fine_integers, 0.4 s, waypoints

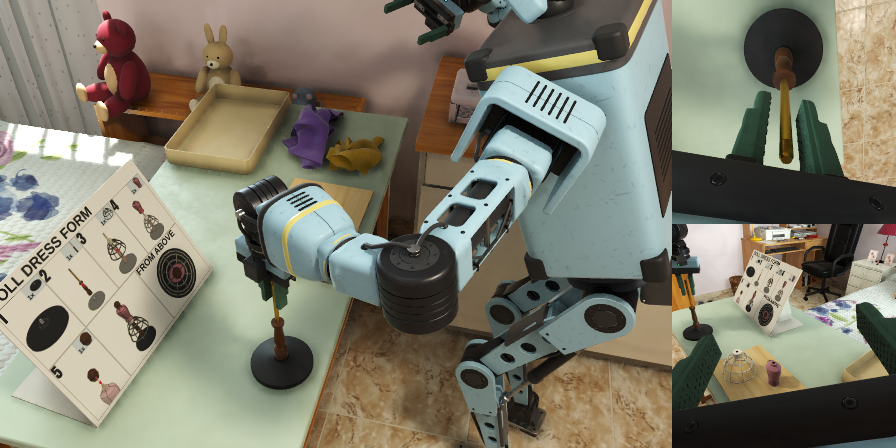R 440 -180 398, 43 90 -7, 88 -40 27, 110. L 374 496 188, -1 0 -100, -98 18 1, 22. Base. Camera -107 1126 1040, 37 -66 -66, -88 -48 -2
44034,-18049,39824,-15043,-12534,-16649,11000,37398,49613,18797,20094,-24086,-142,2241,0,0,0

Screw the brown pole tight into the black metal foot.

44021,-18058,39845,-15042,-12534,-16650,11000,37396,49616,18784,28551,-13095,-119,2240,-10,6,3
